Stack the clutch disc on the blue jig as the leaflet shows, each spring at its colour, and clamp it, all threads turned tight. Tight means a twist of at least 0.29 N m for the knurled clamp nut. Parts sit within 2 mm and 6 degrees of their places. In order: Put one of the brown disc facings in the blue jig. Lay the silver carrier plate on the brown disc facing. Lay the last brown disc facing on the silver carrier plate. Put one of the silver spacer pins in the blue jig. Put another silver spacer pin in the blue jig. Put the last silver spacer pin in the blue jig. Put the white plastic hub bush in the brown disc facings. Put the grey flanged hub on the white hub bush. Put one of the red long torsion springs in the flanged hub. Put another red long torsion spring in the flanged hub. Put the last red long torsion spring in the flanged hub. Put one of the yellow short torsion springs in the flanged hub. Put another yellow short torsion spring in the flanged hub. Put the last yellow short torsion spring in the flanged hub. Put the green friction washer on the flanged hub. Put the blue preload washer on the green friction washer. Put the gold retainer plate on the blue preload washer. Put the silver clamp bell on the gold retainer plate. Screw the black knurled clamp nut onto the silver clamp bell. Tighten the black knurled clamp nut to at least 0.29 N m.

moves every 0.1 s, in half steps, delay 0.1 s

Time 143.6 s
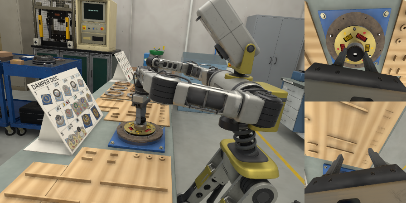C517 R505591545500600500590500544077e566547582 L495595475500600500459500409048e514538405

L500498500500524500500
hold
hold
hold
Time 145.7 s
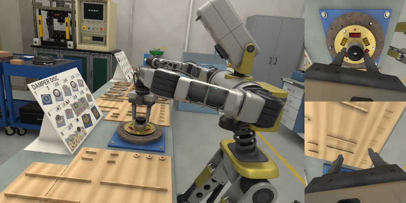C517 R505591545500600500590500544077e566547582 L495594475500600500598500481055e514534406

L500500500500388500500
L500500500500390500500e503486503
L500500500500390500500
L500500500500390500500
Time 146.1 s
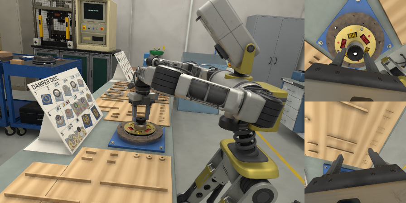C517 R505591545500600500590500544077e566547582 L495594475500600500580500560055e515532406

L500500500500390500500e503488503
L500500500500390500500
L500500500500388500500e505482504
L500500500500388500500
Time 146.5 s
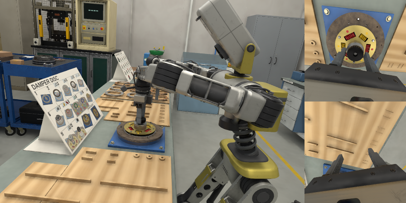C517 R505591545500600500590500544077e566547582 L495594475500600500509500600055e515529407

L500500500500390500500
L500500500502406501487e505484504
L500500500502482501500
L500500500500564500500
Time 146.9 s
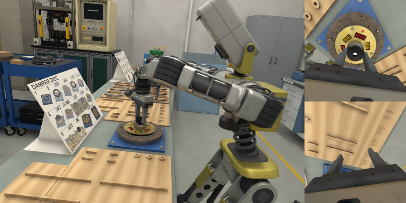C517 R505591545500600500590500544077e566547582 L495594475500600500443500582047e516525408

L500500500500602500500e495514496
L500500500500610500493
L500500500500612500504
L500500500500612500500e497514495
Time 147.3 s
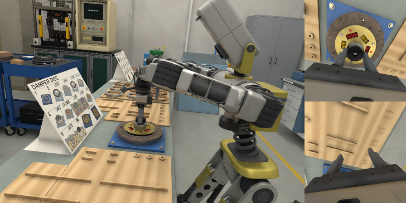C517 R505591545500600500590500544077e566547582 L495594475500600500514500599047e515528407

L501500498498610499500
L501500498498610499500
L501500498498610499500e498510499
L501500498500612500500
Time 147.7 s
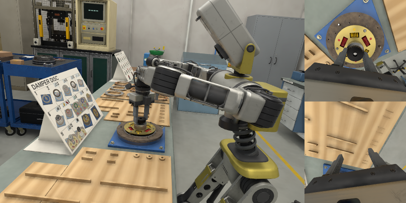C517 R505591545500600500590500544077e566547582 L495594475500600500582500557048e515532406

L501500498500612500500
L501500498498610499500e498508499
L500500497498610499500
L498500499500610500500
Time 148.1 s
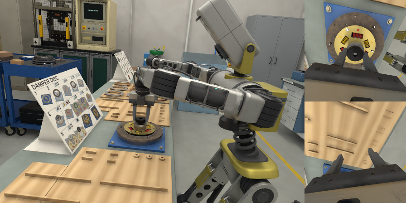C517 R505590545500600500590500544077e566547582 L495594475500600500597500477048e514534406

L498500499500610500500e499506502
L498500499500612500500
L498500499500612500500
L498500499500610500500e499506502
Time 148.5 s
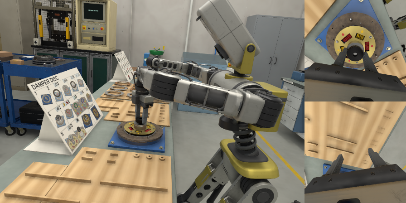C517 R505591545500600500590500544077e566547582 L495594475500600500548500413048e514536405

L498500499500610500500
L498500499499610502500
L498500499499610502500e500502500
L498500499500604500500
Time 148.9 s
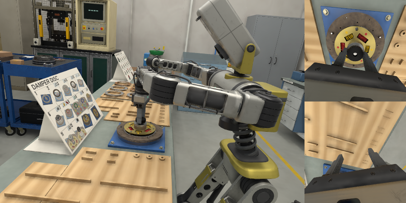C517 R505591545500600500590500544077e566547582 L495595475500600500469500405048e514538405

L497500500500566500500
hold
hold
L499500502500500500500
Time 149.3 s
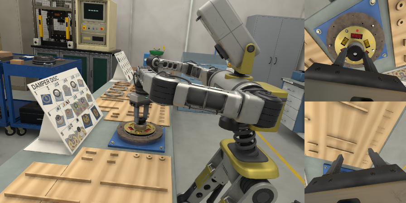C517 R505590545500600500590500544077e566547582 L495595475500600500434500425048e513539405

L500500500
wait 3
L497500500500452500510
L497500500500404500507
L499500502500386500500e502490501
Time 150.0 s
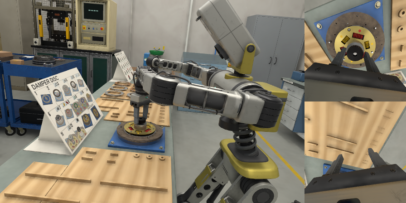C517 R505591545500600500590500544077e566547582 L495594475500600500454500411058e513539405

L502500501499384502500
L502498501499384502500
L501500498500386500500e500494500
L500500500500386500500
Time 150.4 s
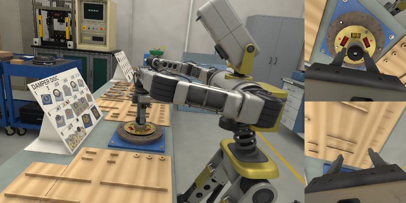C517 R505590545500600500590500544077e566547582 L495594475500600500538500407055e514537406

L500500500500386500500e502488501
L500500500500386500500
L500500500500384500500
L500500500500384500500e503488500
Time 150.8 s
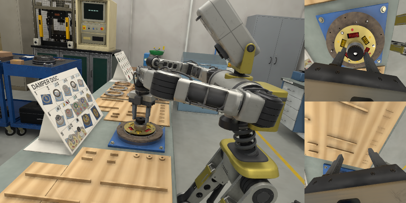C517 R505591545500600500590500544077e566547582 L495594475500600500595500468055e514535406

L500500500500386500500
L500500500500386500500
L500500500500386500500e503484503
L500500500500384500500
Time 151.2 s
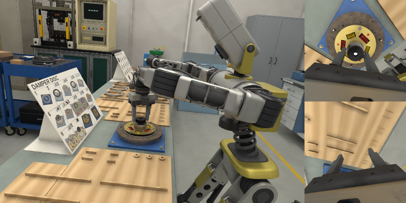C517 R505591545500600500590500544077e566547582 L495595475500600500586500552055e514533406

L502500501500384500500
L500500500500386500500
L500498500500386500500e504484501
L500500500500386500500
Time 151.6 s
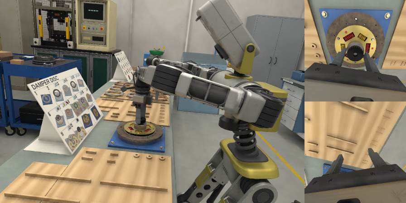C517 R505591545500600500590500544077e566547582 L495594475500600500516500599055e515531407

L500500500500394500482e505482504
L500500500500432500500
hold
hold
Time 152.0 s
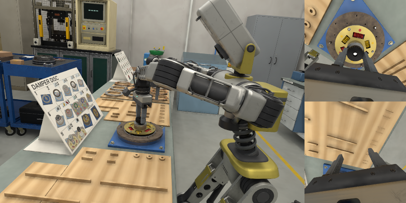C517 R505590545500600500590500544077e566547582 L495595475500600500456500590047e516527407

L500500500500508500500
L500500500500544500500
L500500500500582500500
L500500500500600500500e497512497
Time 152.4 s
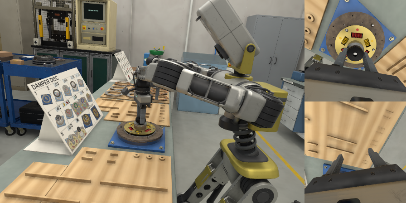C517 R505591545500600500590500544077e566547582 L495595475500600500477500597047e516528407

L500500500500604500500
L500500500500606500500
L500500500500606500500e498510496
L500500500500604500500
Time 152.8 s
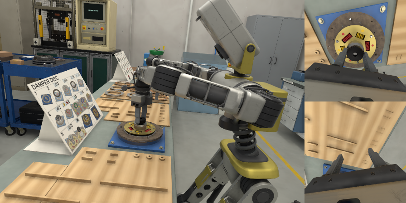C517 R505591545500600500590500544077e566547582 L495595475500600500552500585047e515531407

L500500500500604500500
L498500499500604500500e498510496
L498500499500604500500
L498500499500604500500e499506494
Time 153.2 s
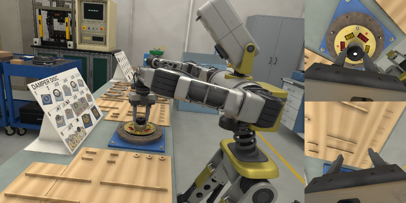C517 R505591545500600500590500544077e566547582 L495595475500600500597500524047e514534406

L498500499500604500500
L498500499500606500500
L498500499500604500500e498508499
L498500499500596500500
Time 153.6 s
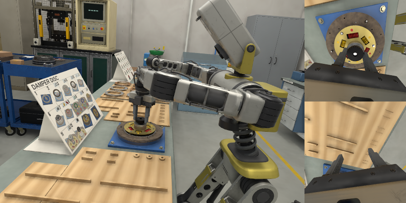C517 R505591545500600500590500544077e566547582 L495595475500600500585500448047e514536406

L498500499498588499500
L498500499498584499500e500504500
L498500499498584499500
L498500499500584500500
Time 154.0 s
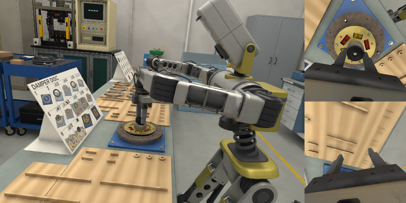C517 R505590545500600500590500544077e566547582 L495595475500600500536500407047e514537405

L498500499500584500500
L497500500500584500500e500498503
L497500500500586500500
L497500500500586500500
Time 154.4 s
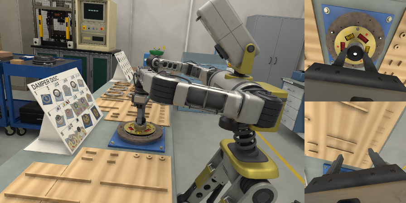C517 R505591545500600500590500544077e566547582 L495595475500600500475500403047e514538405

L498500499500580500500
L501500498500552500500
L501500498500522500500
hold
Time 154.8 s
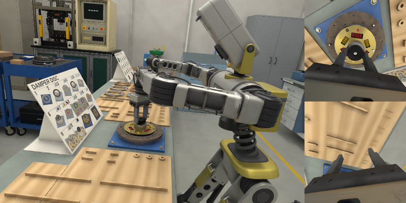C517 R505591545500600500590500544077e566547582 L495595475500600500436500424048e513539406

hold
L501500498500502500510
L501500498500502500509
hold
